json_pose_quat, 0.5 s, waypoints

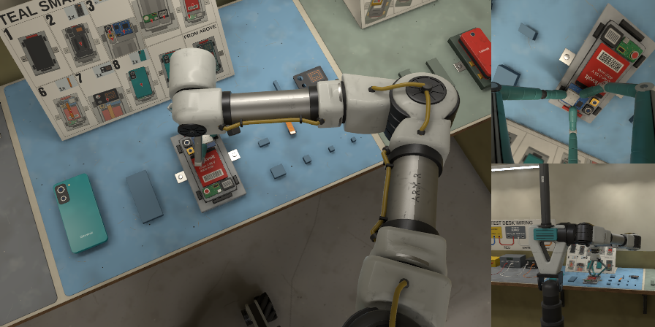R 544 -170 -2, 2 1 -100, -2 100 1, 27, tips 0 -19 166, 18 9 167, -18 10 167. Base. Camera 115 -80 993, 33 -14 -93, -42 -91 -1
{"arm": {"position": [0.544, -0.170, -0.002], "rotation": [0.008, -0.010, 1.000, 0.004], "gripper": 0.027, "thumb": [0.000, -0.019, 0.166], "index": [0.018, 0.009, 0.167], "middle": [-0.018, 0.010, 0.167]}, "base": [0.000, 0.000, 0.000]}

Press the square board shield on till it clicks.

{"arm": {"position": [0.544, -0.171, 0.007], "gripper": 0.029, "thumb": [0.000, -0.020, 0.167], "index": [0.019, 0.010, 0.167], "middle": [-0.018, 0.009, 0.167]}}
